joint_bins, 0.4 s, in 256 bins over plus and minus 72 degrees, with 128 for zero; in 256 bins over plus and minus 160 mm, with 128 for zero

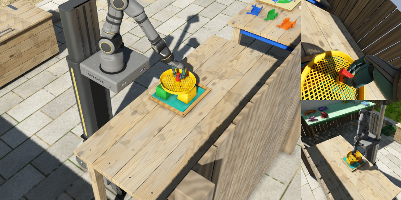R joints -18 9 14 142 50 -13 -40, 373 183 128, 1 1 -100, 95 32 1, 14, tips 11 26 105, 18 52 105, 4 54 105. Torso joints 576. Base. Camera 1181 -1033 1335, -46 56 -69, 78 63 -2

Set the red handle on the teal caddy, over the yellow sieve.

128 128 128 128 128 128 128 92 128 121 128 128 134 128 128 136 128 128 128 128 128
